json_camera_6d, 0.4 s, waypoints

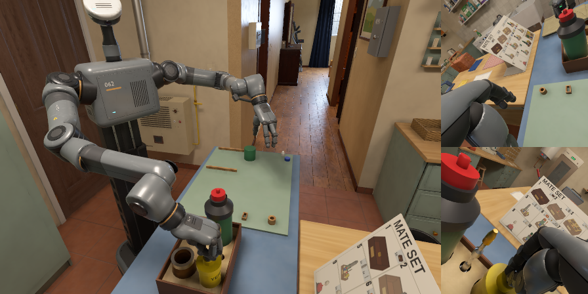R -30 267 603, 12 89 44, 99 -5 -16, 0, tips 16 43 121, 24 51 125, 6 47 123, -13 41 59. L 169 -35 960, 4 89 46, -38 -41 83, 96, tips 17 13 122, 29 -106 124, 6 -107 124, -13 -41 66. Base. Camera 663, -4 -89 -46
{"right": {"position": [-0.030, 0.267, 0.603], "rotation": [0.119, -0.450, 0.885, 0.986, -0.055, -0.160], "gripper": 0.000, "thumb": [0.016, 0.043, 0.121], "index": [0.024, 0.051, 0.125], "middle": [0.006, 0.047, 0.123], "ring": [-0.013, 0.041, 0.059]}, "left": {"position": [0.169, -0.035, 0.960], "rotation": [-0.923, 0.212, -0.323, -0.383, -0.409, 0.828], "gripper": 0.096, "thumb": [0.017, 0.013, 0.122], "index": [0.029, -0.106, 0.124], "middle": [0.006, -0.107, 0.124], "ring": [-0.013, -0.041, 0.066]}, "base": [0.000, 0.000, 0.000]}

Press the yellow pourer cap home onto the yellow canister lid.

{"right": {"position": [-0.031, 0.276, 0.607], "rotation": [0.117, -0.458, 0.881, 0.989, -0.029, -0.147], "gripper": 0.000, "thumb": [0.020, 0.063, 0.113], "index": [0.023, 0.038, 0.119], "middle": [0.006, 0.039, 0.118], "ring": [-0.013, 0.042, 0.057]}, "left": {"position": [0.174, -0.030, 0.956], "rotation": [-0.923, 0.210, -0.324, -0.384, -0.415, 0.825], "gripper": 0.096, "thumb": [0.016, 0.013, 0.122], "index": [0.029, -0.106, 0.124], "middle": [0.006, -0.107, 0.124], "ring": [-0.013, -0.041, 0.066]}, "base": [0.000, 0.000, 0.000]}
